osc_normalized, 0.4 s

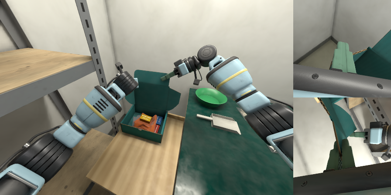R 700 -167 282, 26 78 -56, -85 46 25, 3. L 756 31 228, 86 8 -50, 9 -100 1, 0. Base. Head -8 36. Camera 217 -12 525, 80 -11 -59, -14 -99 0

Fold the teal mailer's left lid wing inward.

[0.000, 0.000, 0.000, 0.000, 0.000, 0.000, 1.00, -0.076, -0.059, -0.005, 0.000, 0.000, 0.000, 1.00, 0.000, 0.000, 0.000, 0.000, 0.000]
